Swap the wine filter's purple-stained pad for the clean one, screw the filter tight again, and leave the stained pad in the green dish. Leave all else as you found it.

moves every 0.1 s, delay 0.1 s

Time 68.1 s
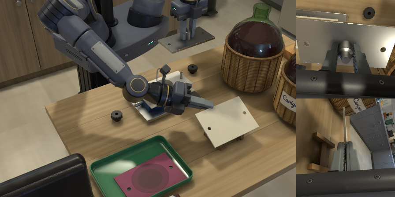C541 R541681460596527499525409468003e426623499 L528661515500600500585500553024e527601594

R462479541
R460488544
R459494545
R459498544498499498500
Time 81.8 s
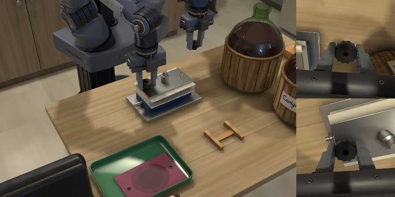C541 R496687483501600501596499529034e436597522 L538682533500600500585500553034e535596607

R500501501500558500500
R500501501500558500500
R500501501500558500500
R500501501500558500500
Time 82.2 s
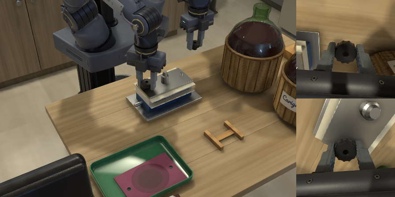C541 R496687483501600500586499449034e438596525 L538682533500600500585500553034e535596607

R500501501500557500500
R500501501501558500500
R500501501501557500500e508498503
R500501501500557500500
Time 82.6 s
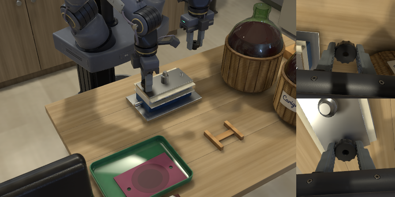C541 R496687483501600499509499400034e442594529 L538682533500600500585500553034e535596607

R501501501500554500510
R501501501500535500500
hold
hold
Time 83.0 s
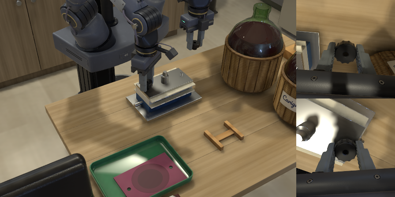C541 R496687483500600499451499413034e444593530 L538682533500600500585500553034e535596607

hold
hold
R499499502500496500500
R499499501500477500500
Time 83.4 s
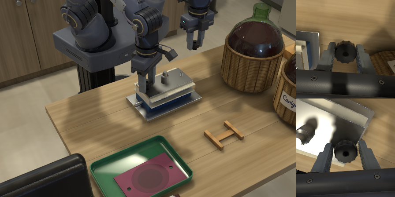C541 R496688483500600499450499413044e444593530 L538682533500600500585500553034e535596607

R500499501500456500500
R500499501500445500500
R500499501500443500500
R500499501500444500500e491505491
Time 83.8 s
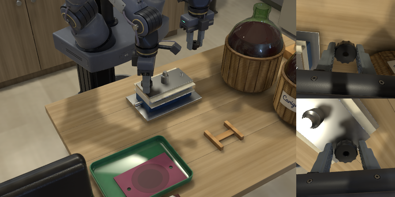C541 R496688483500600499502499400044e442594529 L538682533500600500585500553034e535596607

R500499501500444500500
R499499501500443500500
R500499501500443500500
R500499501500443500500
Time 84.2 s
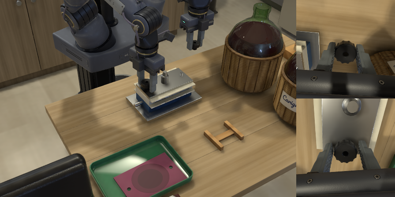C541 R496688483500600500575500434044e439595525 L538682533500600500585500553034e535596607

R500499501500444500500
R499499501500444500500
R499499501500443500500
R500499501500444500500e493507490
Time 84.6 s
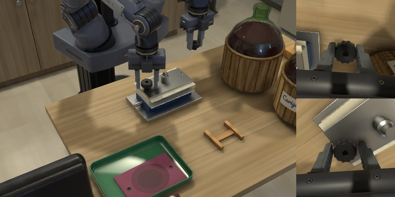C541 R496688483500600500597500523044e435597522 L538682533500600500585500553034e535596607

R500499501500444500500
R500499501500444500500
R500499501500444500500
R500500501500443500500
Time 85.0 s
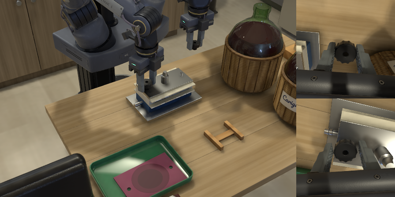C541 R496688483500600501548499588044e432600519 L538682533500600500585500553034e535596607

R500499501500444500500
R500499501500444500500
R500499501500443500500
R499499501499443500500e493509491
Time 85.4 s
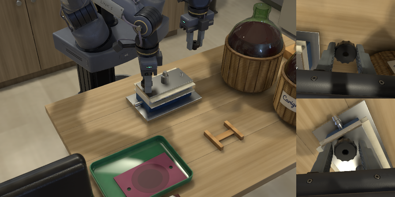C541 R496688483500600501467499595044e430602516 L538682533500600500585500553034e535596607

R500499501499442500500
R500499501500443500500
R500499501500444500500
R500499501500443500500
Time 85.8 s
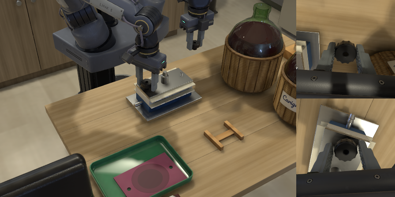C541 R496688483499600500408499539044e427605513 L538682533500600500585500553034e535596607

R500499501500442500500
R500499501500443500500e493511490
R500499501500443500500
R499500501500443500500
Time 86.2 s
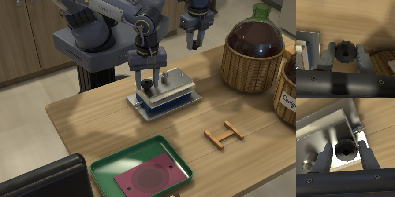C541 R496688483500600499410500457044e425609509 L538682533500600500585500553034e535596607

R500499501500446500478
R500499501500466500500
R500499501500488500500
hold
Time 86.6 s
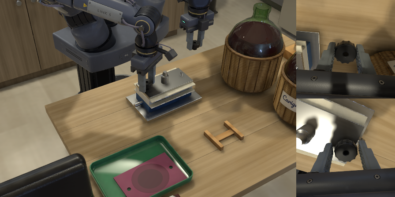C541 R496688483500600500450500413044e423612507 L538682533500600500585500553034e535596607

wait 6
R500500502
hold
hold
R500500502500523500500
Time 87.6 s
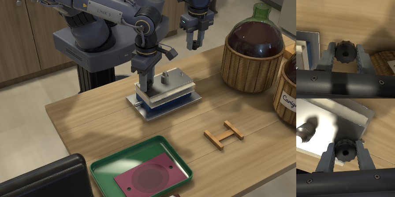C541 R496688483500600499452500412034e423612507 L538682533500600500585500553034e535596607

R499500502500547500500e504494505
R499500502500557500500
R500500502500558500500
R500500502500557500500
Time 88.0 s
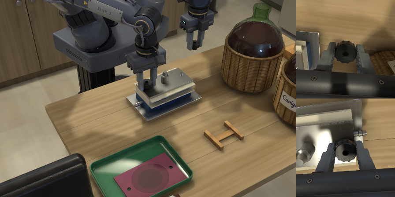C541 R496688483500600500405500469034e425608510 L538682533500600500585500553034e535596607

R500500502500557500500
R500500502500558500500
R500500502500557500500
R500500502500557500500e506494505
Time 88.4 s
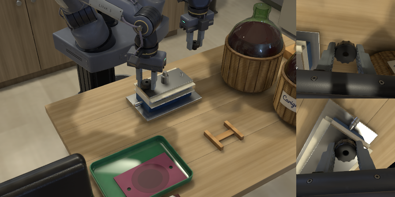C541 R496688483500600500414500551034e428604514 L538682533500600500585500553034e535596607

R500500502500556500500
R500500502500558500500
R501500502500556500500
R501500502500557500500
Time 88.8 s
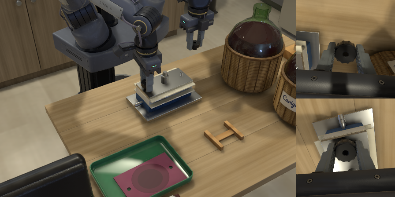C541 R496688483500600500481500598034e431601517 L538682533500600500585500553034e535596607

R501500502500556500500
R501500502500557500500e506497504
R501500502500558500500
R501500502500557500500
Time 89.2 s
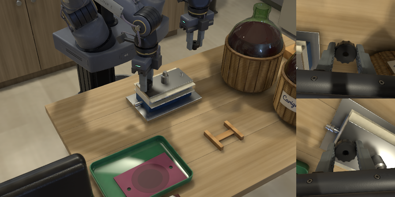C541 R496688483500600500560500580034e433599520 L538682533500600500585500553034e535596607

R501500501500556500500
R501500501500556500500
R500500501500556500500
R500500501500557500500
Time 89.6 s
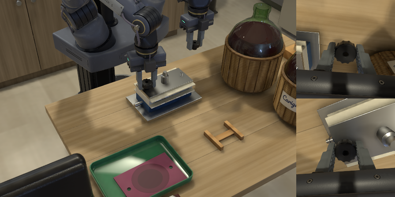C541 R496688483500600500600500508034e436597523 L538682533500600500585500553034e535596607

R500500501500556500500
R500500501500558500500
R500500501500557500500e506498503
R500500501500556500500
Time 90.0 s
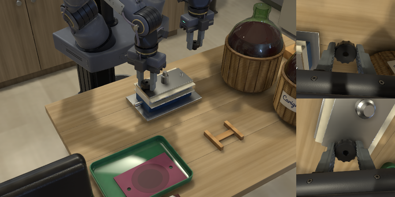C541 R496688483500600500573500431034e439595526 L538682533500600500585500553034e535596607

R500500501500557500500
R500500501500557500500
R500500501500557500500
R499500502500558500500
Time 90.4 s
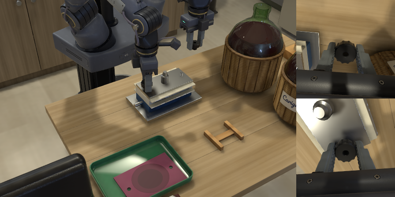C541 R496688483500600500498500400034e442594528 L538682533500600500585500553034e535596607

R499500502500554500510
R499500502500533500500
R500500502500512500500
hold
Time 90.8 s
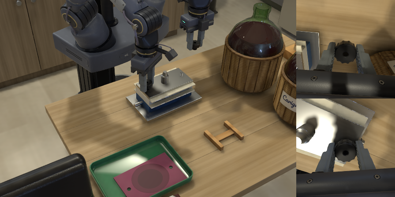C541 R496688483500600500449500414041e444593530 L538682533500600500585500553034e535596607

R500499501500496500500
R499499501500476500500
R499499500500455500500
R500499501500445500500e490504491
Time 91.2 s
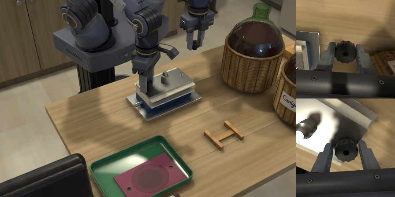C541 R496688483500600500480500402044e443593529 L538682533500600500585500553034e535596607

R500499501500443499500
R500500501500444499500
R500499501500443500500
R500499501500443500500
